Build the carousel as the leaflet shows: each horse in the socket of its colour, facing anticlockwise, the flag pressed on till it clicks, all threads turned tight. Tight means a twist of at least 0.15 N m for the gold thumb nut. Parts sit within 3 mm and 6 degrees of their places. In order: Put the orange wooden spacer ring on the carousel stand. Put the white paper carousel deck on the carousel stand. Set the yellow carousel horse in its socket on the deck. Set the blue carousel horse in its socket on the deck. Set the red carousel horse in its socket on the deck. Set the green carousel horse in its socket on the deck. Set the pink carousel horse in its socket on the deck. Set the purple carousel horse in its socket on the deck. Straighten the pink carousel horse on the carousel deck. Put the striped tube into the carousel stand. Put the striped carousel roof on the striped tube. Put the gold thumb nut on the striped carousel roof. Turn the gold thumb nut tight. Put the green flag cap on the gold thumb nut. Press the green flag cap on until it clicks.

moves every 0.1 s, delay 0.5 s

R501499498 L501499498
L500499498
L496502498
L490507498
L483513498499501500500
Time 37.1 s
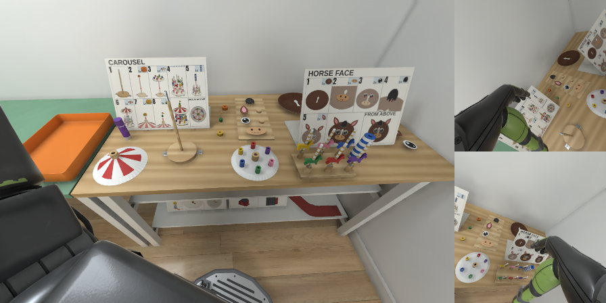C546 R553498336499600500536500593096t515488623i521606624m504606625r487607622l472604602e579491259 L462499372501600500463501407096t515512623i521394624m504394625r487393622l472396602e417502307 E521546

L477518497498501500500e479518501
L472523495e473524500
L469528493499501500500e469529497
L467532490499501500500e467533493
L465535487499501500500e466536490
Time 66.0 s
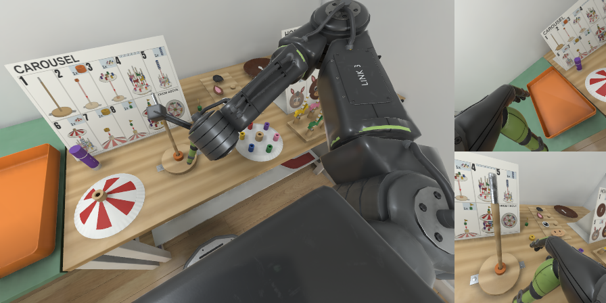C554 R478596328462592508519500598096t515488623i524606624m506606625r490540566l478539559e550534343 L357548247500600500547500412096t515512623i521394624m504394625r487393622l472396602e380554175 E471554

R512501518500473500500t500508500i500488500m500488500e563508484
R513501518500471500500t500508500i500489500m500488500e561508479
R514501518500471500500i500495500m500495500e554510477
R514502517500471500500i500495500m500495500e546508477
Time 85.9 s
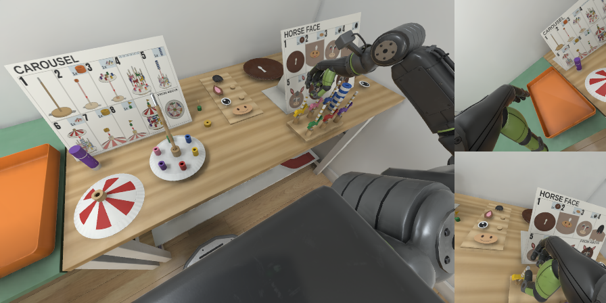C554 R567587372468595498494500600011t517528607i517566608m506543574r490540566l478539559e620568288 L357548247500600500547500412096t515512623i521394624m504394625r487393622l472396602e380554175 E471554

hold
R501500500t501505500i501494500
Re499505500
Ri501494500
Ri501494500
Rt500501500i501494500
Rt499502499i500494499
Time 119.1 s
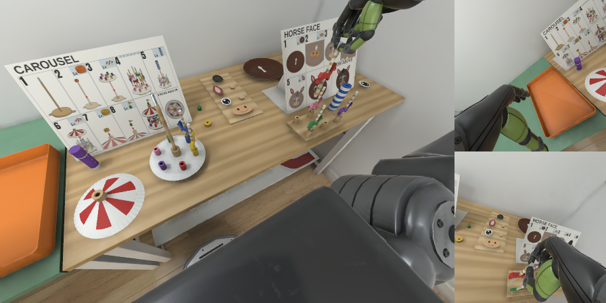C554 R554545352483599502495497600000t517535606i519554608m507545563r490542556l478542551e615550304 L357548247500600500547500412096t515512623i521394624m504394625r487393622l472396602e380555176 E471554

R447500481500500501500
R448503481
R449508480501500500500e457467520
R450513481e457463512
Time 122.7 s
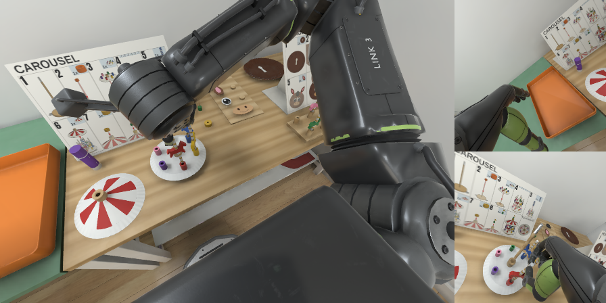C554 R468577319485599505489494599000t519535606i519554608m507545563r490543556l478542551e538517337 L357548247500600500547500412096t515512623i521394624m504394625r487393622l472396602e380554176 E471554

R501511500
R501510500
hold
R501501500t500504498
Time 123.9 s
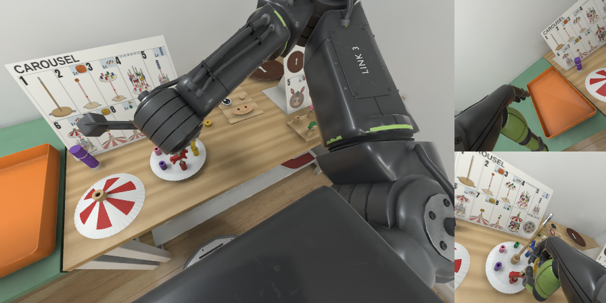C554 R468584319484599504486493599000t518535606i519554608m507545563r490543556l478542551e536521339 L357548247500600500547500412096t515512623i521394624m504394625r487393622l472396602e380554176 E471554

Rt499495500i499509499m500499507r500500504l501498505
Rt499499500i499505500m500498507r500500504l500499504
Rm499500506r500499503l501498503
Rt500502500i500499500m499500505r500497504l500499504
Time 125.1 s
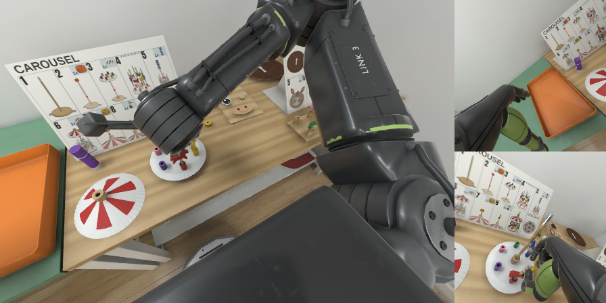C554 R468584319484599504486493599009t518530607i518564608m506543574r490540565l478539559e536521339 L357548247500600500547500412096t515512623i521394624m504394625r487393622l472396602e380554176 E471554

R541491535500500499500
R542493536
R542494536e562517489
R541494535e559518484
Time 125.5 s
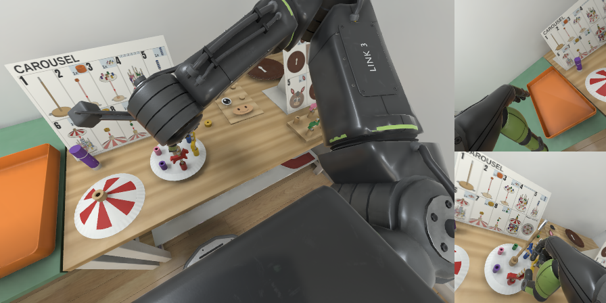C554 R470578321484599504486493599009t518530607i518564608m506543574r490540566l478539560e545519338 L357548247500600500547500412096t515512623i521394624m504394625r487393622l472396602e381554176 E471554

R542494535e555520480
R544495535
R546497532
R548500527
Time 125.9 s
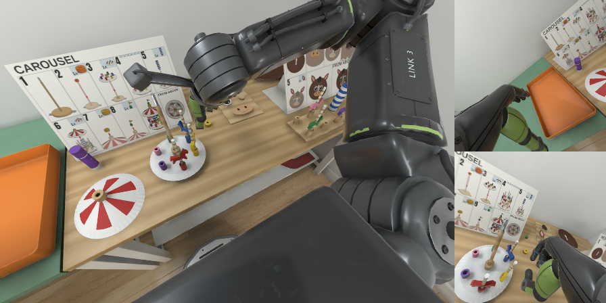C554 R487575335484599504486494599009t518530607i518564608m506543574r490540566l478539560e572525336 L357548247500600500547500412096t515512623i521394624m504394625r487393622l472396602e380555175 E471554

R550503521
R552506514
R554509508
R554511505
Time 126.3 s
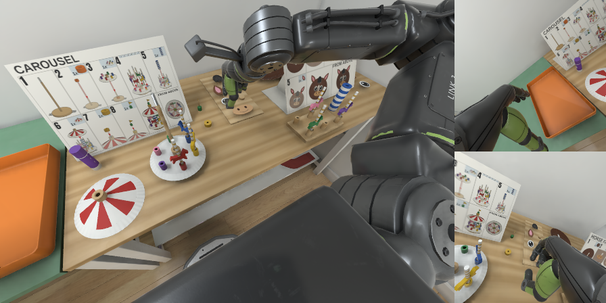C554 R507573352484599504486494599009t518530607i518564608m506543574r490540566l478539560e595536326 L357548247500600500547500412096t515512623i521394624m504394625r487393622l472396602e380555175 E471554

R553511503
R553512502e519532455
R553512502499501499500e514531458
R552512503
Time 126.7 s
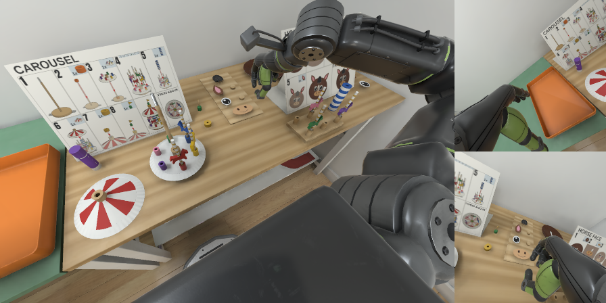C554 R529575358484599504486493599009t518530607i518564608m506543574r490540566l478539560e612549310 L357548247500600500547500412096t515512623i521394624m504394625r487393622l472396602e380555175 E471554

R550512503
R542510502
R531506501e501512481
R518504501
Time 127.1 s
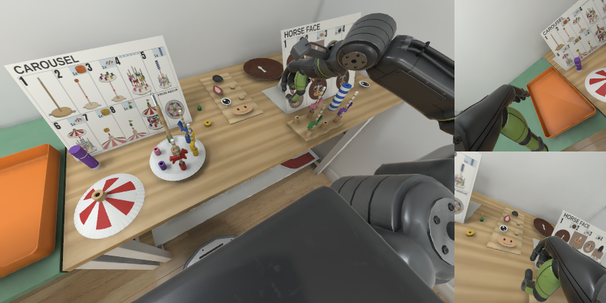C554 R549580359483599505486493599009t518530607i518564608m506543574r490540566l478539560e620562291 L357547247500600500547500412096t515512623i521394624m504394625r487393622l472396602e380554176 E471554

hold
R501500501
hold
hold
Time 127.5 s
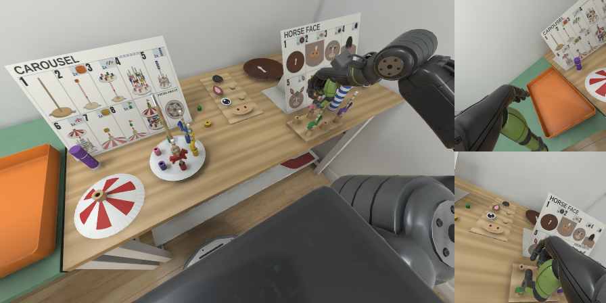C554 R570585360484599504486493599009t518530607i518564608m506543574r490540566l478539560e622569278 L357548247500600500547500412096t515512623i521394624m504394625r487393622l472396602e379555176 E471554

hold
R499500501
R498500502
hold
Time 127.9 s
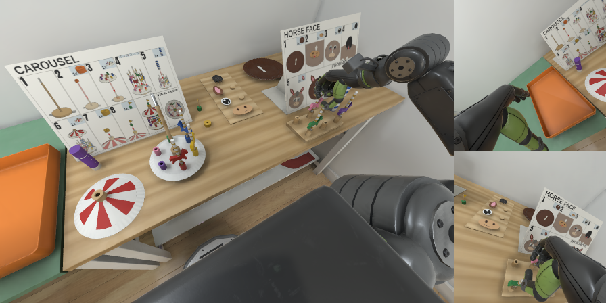C554 R572585360484599504486493599009t518530607i518564608m506543574r490540566l478539560e622570277 L357548247500600500547500412096t515512623i521394624m504394625r487393622l472396602e380555176 E471554

R499500501
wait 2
R499499501
R499495501e500496501 L500495501e500495499
R499488501e500489500 L499488501e500488499
R500481501e500481500 L499481501e500480500
R500475501e500478501 L500475501e499476501
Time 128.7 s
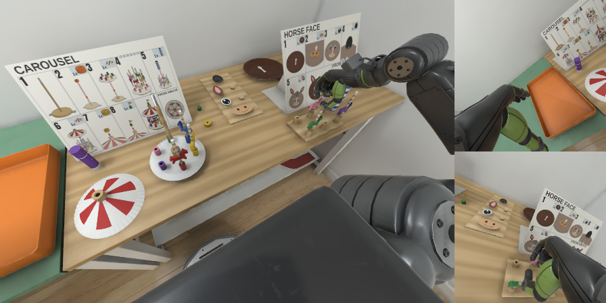C554 R572585360484599504486493599009t518530607i518564608m506543574r490540566l478539560e622570277 L357548247500600500547500412096t515512623i521394624m504394625r487393622l472396602e380555176 E471554

R500473501e500477502 L500473501e499475502
R499475501e500477501 L500474501e499476501
R499478500e500478500 L499478501e500478500
R500479500e500478500 L499479501e500479500
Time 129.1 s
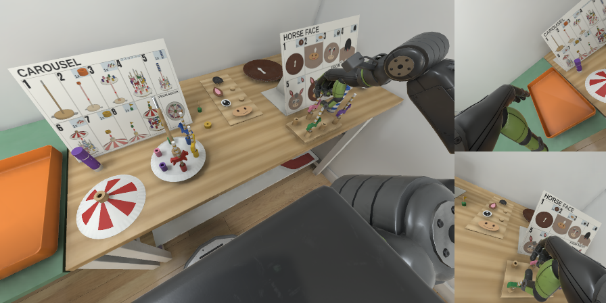C554 R572585360484599504486493599009t518530607i518564608m506543574r490540566l478539560e622570278 L357547247500600500547500412096t515512623i521394624m504394625r487393622l472396602e380554176 E471554

R500479500e500480500 L500480500e500480500
R500481501e500480500 L500481500e500481500
R500486501e500482498 L500485501e501484498
R500493500e500488497 Le501490498
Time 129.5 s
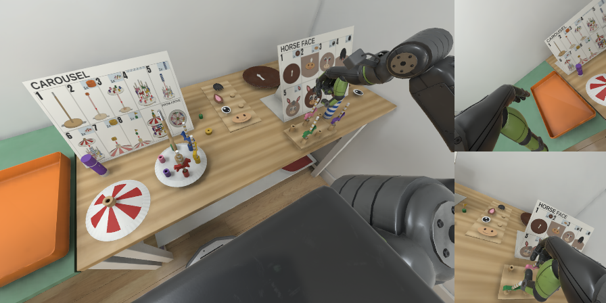C554 R572583360484599504486493599009t518530607i518564608m506543574r490540566l478539560e622571278 L357546247500600500547500412096t515512623i521394624m504394625r487393622l472396602e379554176 E471554

R499498500
hold
hold
L500498500
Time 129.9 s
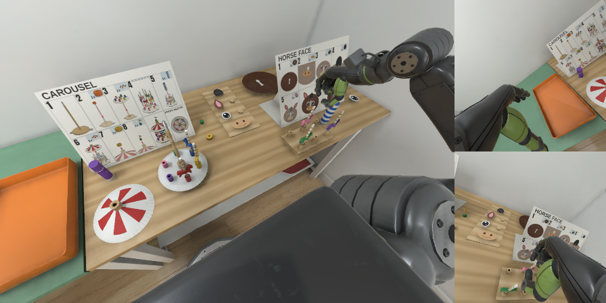C554 R572585360484599504486494599009t518530607i518564608m506543574r490540566l478539560e622570278 L357547247500600500547500412096t515512623i521394624m504394625r487393622l472396602e379554176 E471554

Rt500498500i500501500
R501501500500504500500
R501505499500510500500
R502509498499517501500
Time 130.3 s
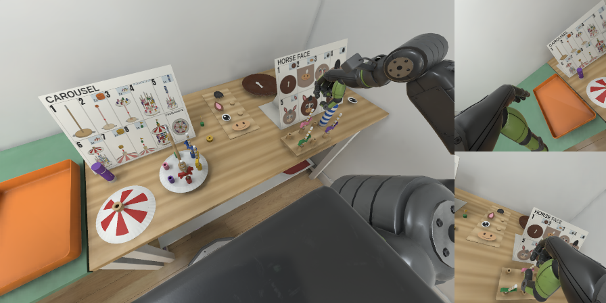C554 R572585360484599504486494599009t518530607i518564608m506543574r490540566l478539560e622570277 L357548247500600500547500412096t515512623i521394624m504394625r487393622l472396602e380554175 E471554

R502512498499523502500e500500499
R503514497499527501500e500499502
R503514497499528501500e500496506
R503514497499528501500e499493511
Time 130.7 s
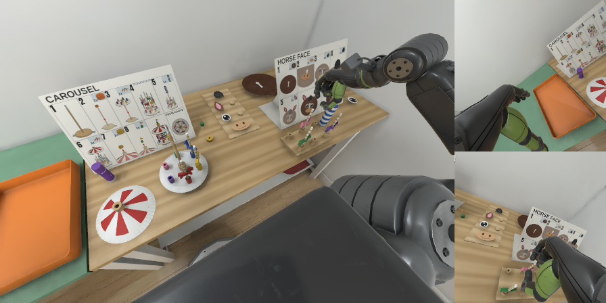C554 R572587360484599506497494600011t517528607i518565608m506543574r490540566l478539560e622569276 L357547247500600500547500412096t515512623i521394624m504394625r487393622l472396602e380554175 E471554

R502514497499529501500e499492516
R502514498499529502500
R502515498499528502500
R502513498499527501500
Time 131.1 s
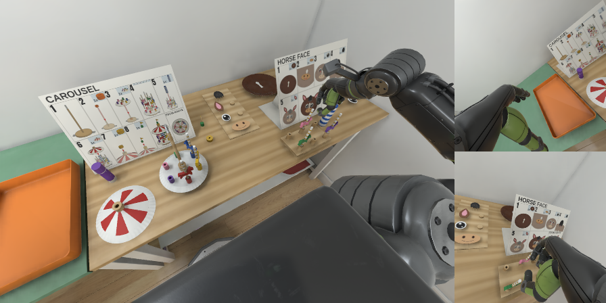C554 R573592359485598509531496595011t517528607i518565608m506543574r490540566l478539560e622569277 L357547247500600500547500412096t515512623i521394624m504394625r487393622l472396602e380554175 E471554

R502511498499524501500
R501513499499515501500
R501517499
R501512499
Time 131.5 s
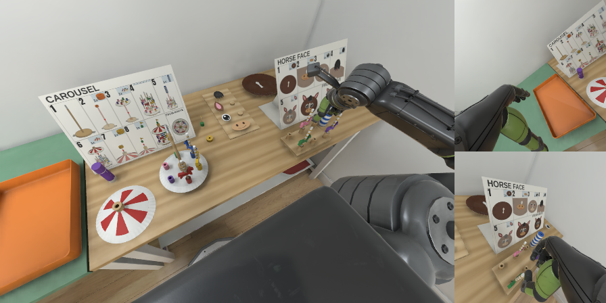C554 R575600357487598514571499570011t517528607i518565608m506543574r490540566l478539560e622565284 L357547247500600500547500412096t515512623i521394624m504394625r487393622l472396602e380554175 E471554

R501504500
hold
hold
hold
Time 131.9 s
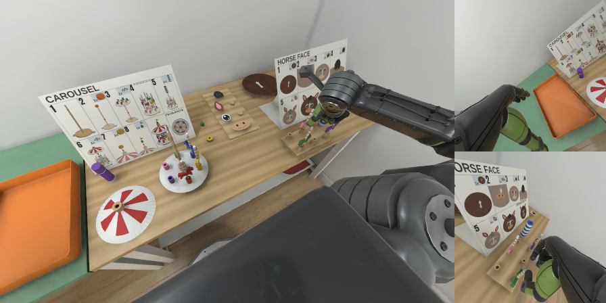C554 R575606357489598515583500556011t517528607i518565608m506543574r490540566l478539560e621561290 L357547247500600500547500412096t515512623i521394624m504394625r487393622l472396602e380554175 E471554

R500508500499501500500
R501516499
R501518499e500502499
R500515500e500502500
R500509500e500500500
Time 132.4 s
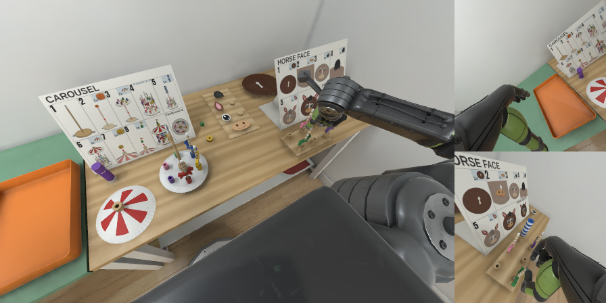C554 R575606357489598515583500556011t517528607i518565608m506543574r490540566l478539560e621561290 L357547247500600500547500412096t515512623i521394624m504394625r487393622l472396602e380554175 E471554

Re500502499
hold
hold
hold
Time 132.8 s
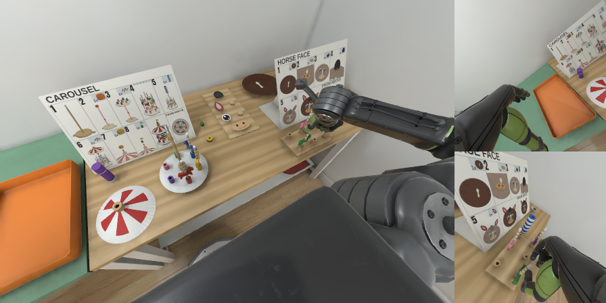C554 R575613357489598514583501555011t517528607i518565608m506543574r490540566l478539560e621561290 L357547247500600500547500412096t515512623i521394624m504394625r487393622l472396602e380554175 E471554

hold
Rt500505500i500495500
hold
Ri500495500
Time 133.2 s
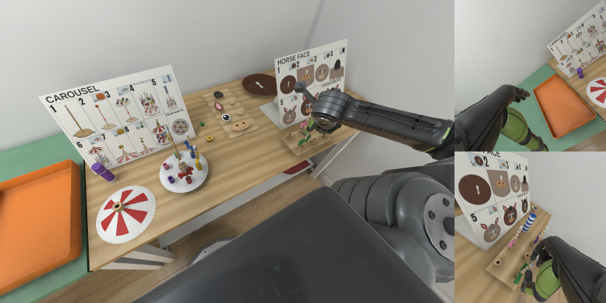C554 R575614356489598514583501556011t517528607i518565608m506543574r490540566l478539560e621562290 L357548247500600500547500412096t515512623i521394624m504394625r487393622l472396602e380554175 E471554

Rt500502500i501495500
Ri501494500
Rt500502500i501494500
Rt500503500i500494500
Rt500500499i500499499
Rt500501498i500498498r500500499l501500499
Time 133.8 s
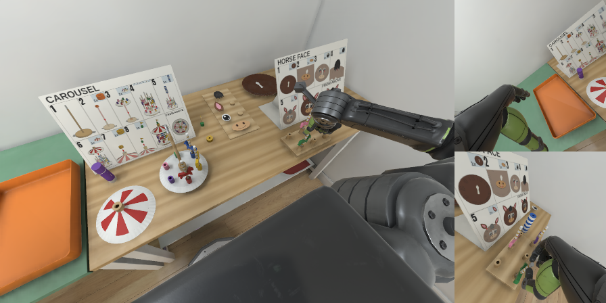C554 R575614356489598514583501556002t517534607i518558608m506543574r490540566l478539560e621562290 L357548247500600500547500412096t515512623i521394624m504394625r487393622l472396602e380554175 E471554

Rt501504497i501496496m500500497r500500497l501500497
hold
Ri501495498m500500497r500500497l501500497
Rm500500497r500500497l501501497
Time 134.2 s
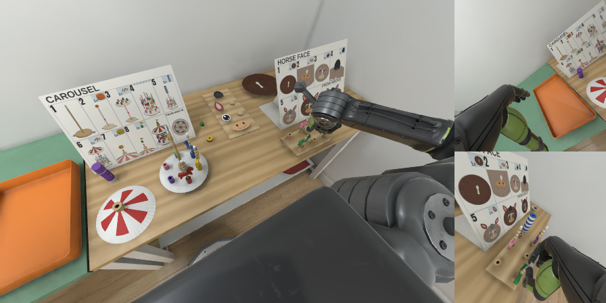C554 R575614356489598514583501556000t517534607i519555609m506543574r490540566l478539560e621562290 L357548247500600500547500412096t515512623i521394624m504394625r487393622l472396602e380554175 E471554

Rm500500497
Rm500500497r500500497l500500498
R500498500t500504498m500500497l500500498
R500490500m500500497r500501497l500500498
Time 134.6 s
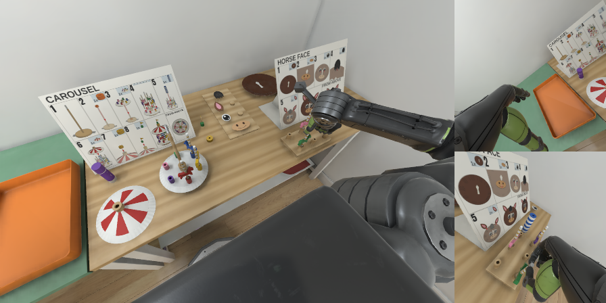C554 R575614356489598514583501555000t518535606i519554608m506543571r490540562l479539556e621562290 L357547247500600500547500412096t515512623i521394624m504394625r487393622l472396602e380554175 E471554

R499482501
R499479501m500501497l500501499
R500481500
R500488500r500501499l500501499
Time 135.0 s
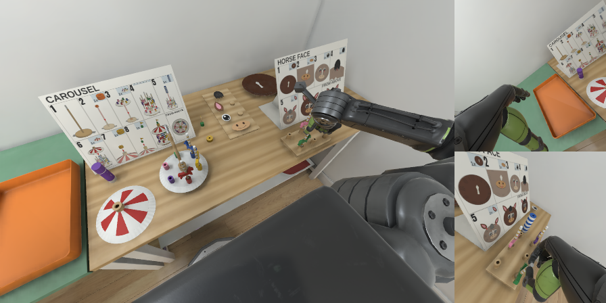C554 R576614356489598514583501556000t518535606i519554608m506543566r490540559l479540553e621562290 L357547247500600500547500412096t515512623i521394624m504394625r487393622l472396602e380554175 E471554

hold
hold
R501500500i501495498r499501499l500501499
hold
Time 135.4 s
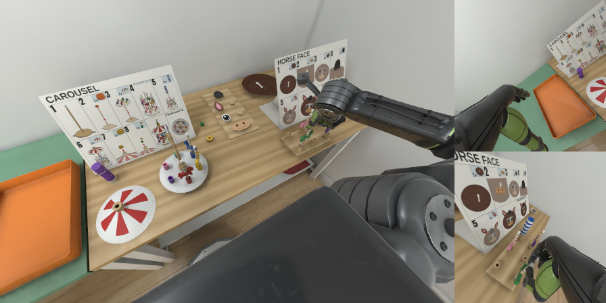C554 R575605356489598514583501556000t518535606i519554608m506544563r490541557l478541552e621562290 L357548247500600500547500412096t515512623i521394624m504394625r487393622l472396602e380554175 E471554

hold
hold
R491499503500495500500
R480498506500488500500
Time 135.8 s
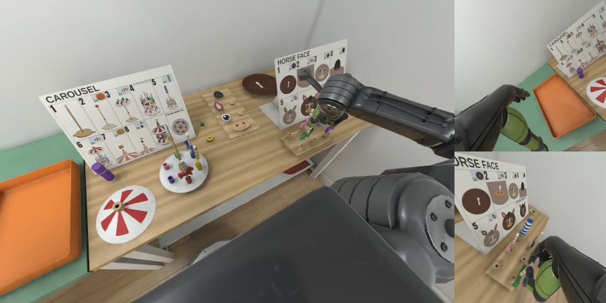C554 R575605356489598514583501556000t518535606i519554608m506544563r490542556l478541551e621562290 L357548247500600500547500412096t515512623i521394624m504394625r487393622l472396602e380554175 E471554

R469498509500481500500
R460497511501475500500
R455497511501472500500
R453496512501471500500
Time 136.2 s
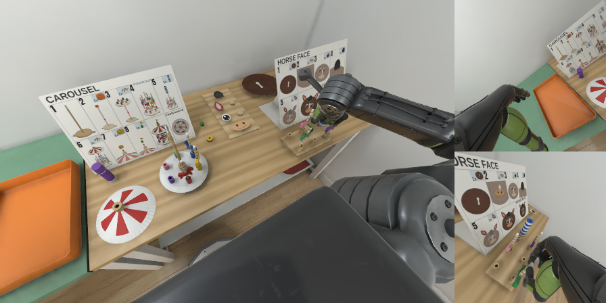C554 R573605357489598514580501560000t517535606i519553608m506544563r490542556l478542551e620561291 L357547247500600500547500412096t515512623i521394624m504394625r487393622l472396602e380554175 E471554

R453496513500470500500
R453496513501470500500
R453496512501470500500
R453496512501470500500
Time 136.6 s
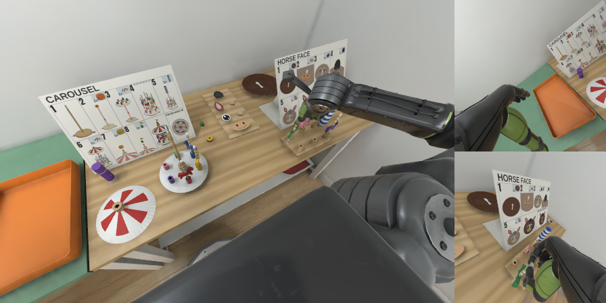C554 R558604361485598511557500582000t517535606i519553608m506544563r490542556l478542551e618557298 L357548247500600500547500412096t515512623i521394624m504394625r487393622l472396602e380554175 E471554

R453496513501470500500
R453496513501470501500e478483525
R452495512501470501500
R453495513501471501500
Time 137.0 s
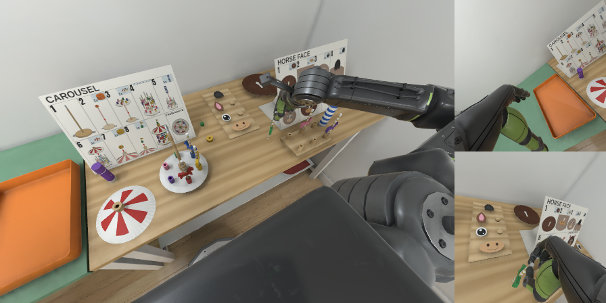C554 R535602366483598503511499599000t517535606i519553608m506544563r490542556l478542551e612552309 L357548247500600500547500412096t515512623i521394624m504394625r487393622l472396602e380554175 E471554

R453497512500471501500
R453496512501470501500t501504499i501495496r500501500
R452495512501470502500
R453495512501470502500
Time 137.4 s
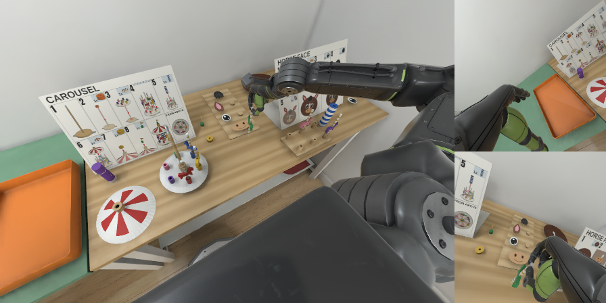C554 R517602371483598497472498596000t517535606i519553608m506544563r490542556l478542551e603546320 L357548247500600500547500412096t515512623i521394624m504394625r487393622l472396602e380555175 E471554

R455496509501470501500
R457496504501470501500
R460496496500471502500
R463496488500471502500e462510513
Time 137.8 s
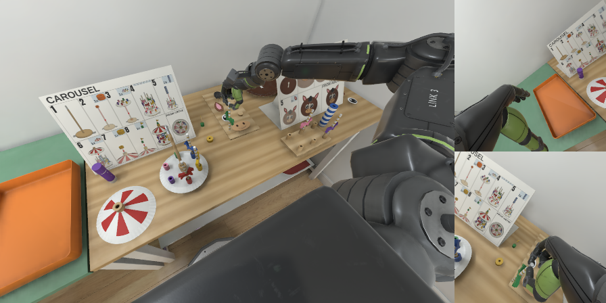C554 R496600376485598491433497574000t518535606i520553608m506544563r490543556l478542551e589541332 L357548247500600500547500412096t515512623i521394624m504394625r487393622l472396602e380555175 E471554

R467496479501470502500
R469496471501470501500
R472496465500471501500
R475497460500471501500
